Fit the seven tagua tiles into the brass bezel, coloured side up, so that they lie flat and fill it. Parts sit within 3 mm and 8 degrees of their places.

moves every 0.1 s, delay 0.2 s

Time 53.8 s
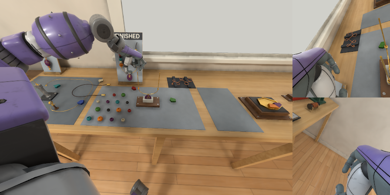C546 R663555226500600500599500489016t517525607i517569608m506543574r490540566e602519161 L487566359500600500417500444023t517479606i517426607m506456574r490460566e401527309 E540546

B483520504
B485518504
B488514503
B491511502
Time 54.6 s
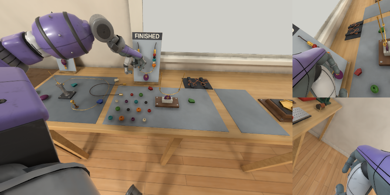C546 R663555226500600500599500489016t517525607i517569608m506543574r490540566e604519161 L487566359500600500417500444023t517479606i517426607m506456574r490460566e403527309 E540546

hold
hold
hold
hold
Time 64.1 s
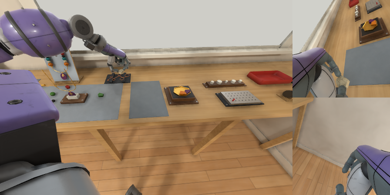C546 R663556226500600500599500489016t517525607i517569608m506543574r490540566e604519161 L468566362501600500415500448013t517473607i517435608m506455563r490457555e395521299 E540546

hold
L518500497500486501500
L537501494500472501500
L548501493500465501500
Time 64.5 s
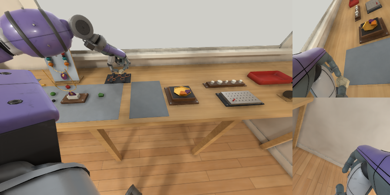C546 R663556226500600500599500489016t517525607i517569608m506543574r490540566e604519161 L470566362500600500418500442013t517473607i517435608m506455563r490457555e395521299 E540546

L549500493500464500500
L551499494501462500500
L555499493501458500500e571536553
L558499493501455499500e589532549
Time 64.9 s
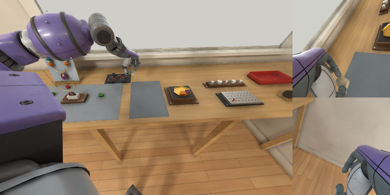C546 R663556226500600500599500489016t517525607i517569608m506543574r490540566e604519161 L491566359499600499458499409013t517473607i517435608m506455563r490457555e409531316 E540546

L558499492500456500500e595512538
L555501490500460501500e587483526
L546499492501466501500t501494496i501507498e569458514
L537499495501470501500e558452505
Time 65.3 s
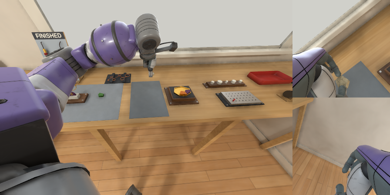C546 R663556226500600500599500489016t517525607i517569608m506543574r490540566e604519161 L512566355501600499513498401013t517473607i517435608m506455563r490457555e446536332 E540546

L538501495500469500500e560460498
Re500502500 L548501494500463500500e575464488
L553509492500460500500e583473478
L549526492501464500500e578491472
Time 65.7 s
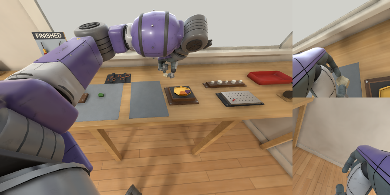C546 R662555225500600500599500489016t517525607i517569608m506543574r490540566e604518161 L530565353500600499558500418012t518472606i517434609m506455563r490457555e475517331 E540546

L538542494501471500500e563508472
L520540498501484499500e537515483
L508528500500494499500e513514493
L501515501500499499500t499496498e503507499
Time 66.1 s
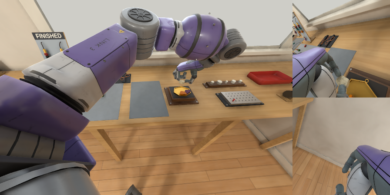C546 R662556226500600500599500489016t517525607i517569608m506543574r490540566e603519161 L548578350499600500589501454012t518472606i517434609m506455563r490457555e501518321 E540546

L500506500
hold
hold
L500500500506501499500
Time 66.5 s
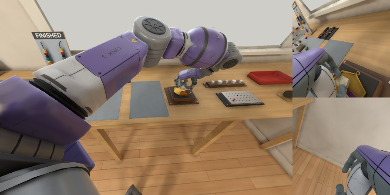C546 R663556226500600500599500489016t517525607i517569608m506543574r490540566e604519161 L549584350500600500590500456012t517472606i517434609m506455563r490457555e502521320 E540546

L500499499513501498500
L500499498516501497500
L500499498515502497500i502509495
L500499499510501498500
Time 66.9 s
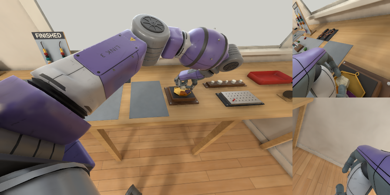C546 R663556226500600500599500489016t517525607i517569608m506543574r490540566e604519161 L549584350502599512590504456012t517472606i517434609m506455563r490457555e500519321 E540546

hold
L500500500
hold
hold
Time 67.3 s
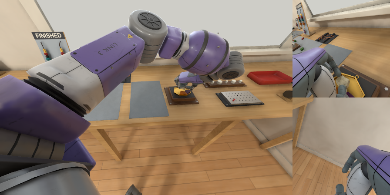C546 R663556226500600500599500489016t517525607i517569608m506543574r490540566e604519161 L550583350505597524589507455013t517472606i518435609m506455563r490457555e500518321 E540546

L499502500500499500500
L499504500500498499500
L499505500
L499504500
